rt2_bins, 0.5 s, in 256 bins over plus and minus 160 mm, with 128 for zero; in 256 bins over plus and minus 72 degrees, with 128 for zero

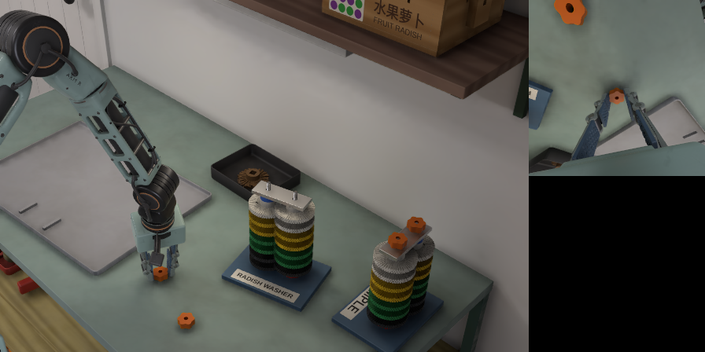R 487 24 30, 13 24 -96, -90 43 -1, 32. Base. Camera -165 -939 1116, 57 57 -59, 71 -70 0

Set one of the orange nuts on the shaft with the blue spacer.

0 129 128 154 128 128 124 255 128 128 128
